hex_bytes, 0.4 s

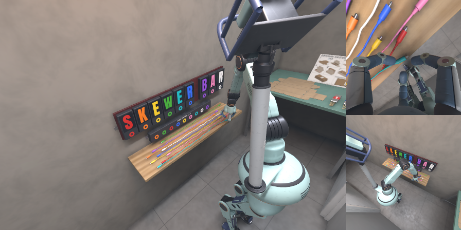R 378 836 1105, -3 99 15, 78 12 -61, 36, tips 0 -26 132, 23 13 133, -22 13 132. Base. Camera 1661, -6 56 83, 99 10 0

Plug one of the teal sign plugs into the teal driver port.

76C7E97D38F7AC29E6BFD800800800800800800800800800800800800
